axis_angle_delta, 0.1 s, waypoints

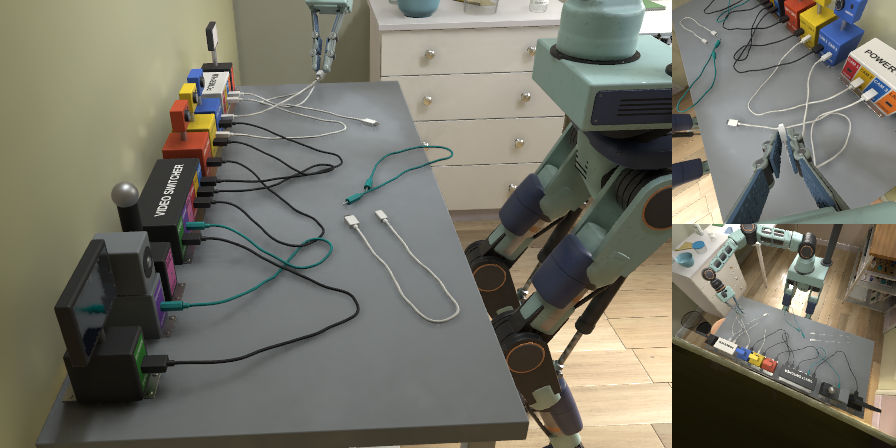R 509 -294 899, 15 52 -84, 95 -30 -1, 11. Base. Camera 516 1093 1313, -2 -86 -51, -100 3 -2

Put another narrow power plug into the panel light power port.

position: 2.9 -2.1 0.0; rotation: 0.01 -0.02 -1.00 17.8; gripper: 0.0
base: 0.0 0.0 0.0
